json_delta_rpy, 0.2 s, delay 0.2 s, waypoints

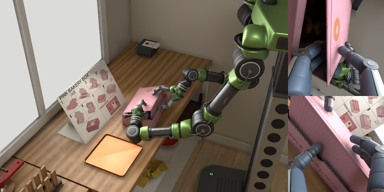R 511 -13 128, 87 22 -44, 48 -59 65, 58, tips 0 -37 146, 12 35 146, -12 40 147. L 559 67 131, -7 -94 -32, 28 -33 90, 9, tips 0 12 144, 12 -15 147, -12 -13 146. Base. Camera 163 1589 1414, 20 -77 -61, -97 -26 0

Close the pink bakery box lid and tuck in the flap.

{"right": {"position": {"x": -0.2, "y": -0.6, "z": -0.7}, "rotation": {"roll": 0.3, "pitch": 0.0, "yaw": -0.4}, "grip": 0.44, "thumb": {"thumb_x": 0.0, "thumb_y": 1.7, "thumb_z": -0.7}, "index": {"index_x": 0.0, "index_y": 0.1, "index_z": 0.0}, "middle": {"middle_x": 0.0, "middle_y": -4.5, "middle_z": -0.5}}, "left": {"position": {"x": -19.5, "y": 33.7, "z": 10.6}, "rotation": {"roll": 9.5, "pitch": -3.2, "yaw": -5.7}, "grip": 0.26, "thumb": {"thumb_x": 0.0, "thumb_y": 10.5, "thumb_z": 1.0}, "index": {"index_x": 0.0, "index_y": -10.1, "index_z": -0.2}, "middle": {"middle_x": 0.0, "middle_y": -12.5, "middle_z": 0.4}}, "base": {"forward": -0.1, "left": 0.2, "turn_left": 0.0}}
